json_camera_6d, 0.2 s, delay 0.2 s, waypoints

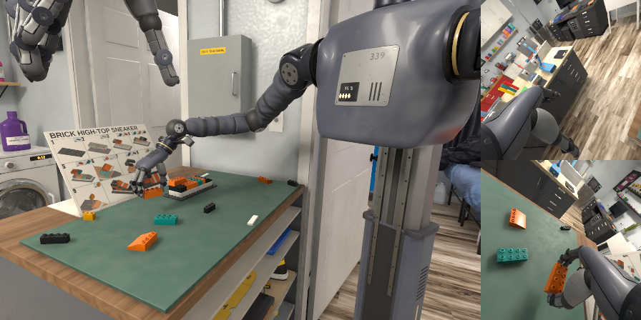R -292 99 892, -6 97 21, -69 11 -71, 60, tips 15 7 124, 24 82 125, 7 83 126, -10 41 59, -22 41 54. L -125 -86 264, -2 98 21, 84 -10 54, 96, tips 15 12 123, 21 -106 124, 4 -106 125, -13 -107 122, -28 -104 102. Base. Camera 371, 2 -98 -21
{"right": {"position": [-0.292, 0.099, 0.892], "rotation": [0.717, 0.194, -0.670, -0.694, 0.110, -0.711], "gripper": 0.060, "thumb": [0.015, 0.007, 0.124], "index": [0.024, 0.082, 0.125], "middle": [0.007, 0.083, 0.126], "ring": [-0.010, 0.041, 0.059], "little": [-0.022, 0.041, 0.054]}, "left": {"position": [-0.125, -0.086, 0.264], "rotation": [-0.545, -0.184, 0.818, 0.839, -0.101, 0.535], "gripper": 0.096, "thumb": [0.015, 0.012, 0.123], "index": [0.021, -0.106, 0.124], "middle": [0.004, -0.106, 0.125], "ring": [-0.013, -0.107, 0.122], "little": [-0.028, -0.104, 0.102]}, "base": [0.000, 0.000, 0.000]}

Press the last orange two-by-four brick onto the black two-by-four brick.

{"right": {"position": [-0.242, 0.062, 0.983], "rotation": [0.768, 0.195, -0.610, -0.635, 0.111, -0.765], "gripper": 0.045, "thumb": [0.015, 0.011, 0.124], "index": [0.024, 0.080, 0.125], "middle": [0.007, 0.080, 0.125], "ring": [-0.010, 0.041, 0.061], "little": [-0.022, 0.040, 0.055]}, "left": {"position": [-0.125, -0.085, 0.263], "rotation": [-0.545, -0.184, 0.818, 0.838, -0.100, 0.536], "gripper": 0.096, "thumb": [0.015, 0.012, 0.123], "index": [0.021, -0.106, 0.124], "middle": [0.004, -0.106, 0.125], "ring": [-0.013, -0.107, 0.122], "little": [-0.028, -0.104, 0.102]}, "base": [0.000, 0.000, 0.001]}
